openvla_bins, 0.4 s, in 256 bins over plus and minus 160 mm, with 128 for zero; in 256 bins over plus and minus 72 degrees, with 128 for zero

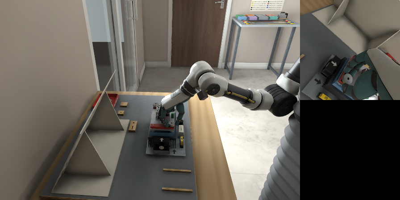R 83 87 841, 3 85 52, -100 4 0, 22, tips 14 28 124, 24 64 125, 6 65 125, -10 41 57, -22 41 52. Base. Camera 1466, -2 -85 -52

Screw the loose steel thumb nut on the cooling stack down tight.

128 128 128 126 67 92 61 128 128 128 128 129 128 128 129 128 128 127 134 128 128 132 128 128 128
